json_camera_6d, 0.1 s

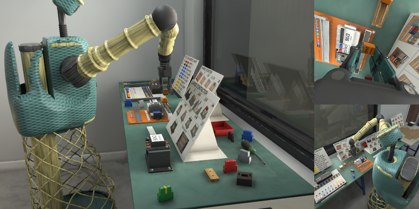R 53 -95 1870, 3 96 28, 99 -7 13, 28. Base. Camera 565, -3 -96 -27
{"arm": {"position": [0.053, -0.095, 1.870], "rotation": [-0.146, -0.268, 0.952, 0.989, -0.069, 0.133], "gripper": 0.028}, "base": [0.000, 0.000, 0.000]}

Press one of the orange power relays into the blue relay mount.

{"arm": {"position": [0.046, -0.095, 1.814], "rotation": [-0.146, -0.262, 0.954, 0.989, -0.067, 0.133], "gripper": 0.018}, "base": [0.000, 0.000, 0.000]}
